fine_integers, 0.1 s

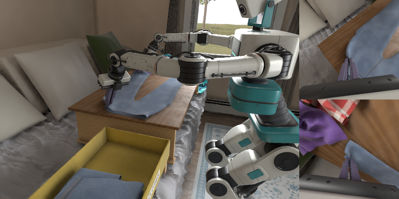R 696 -357 797, 44 24 -86, -49 87 -1, 6. L 696 191 789, 37 -31 -88, -65 -76 -1, 7. Base. Camera 311 1032 1184, 20 -90 -39, -97 -23 2
69590,-35739,79671,-6734,25377,1712,593,69613,19083,78895,27115,-10088,6935,670,0,0,0

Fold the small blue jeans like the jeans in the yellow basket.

68657,-35687,81750,-6712,25010,1539,730,68903,19124,80476,27062,-10161,7498,189,8,-1,-4
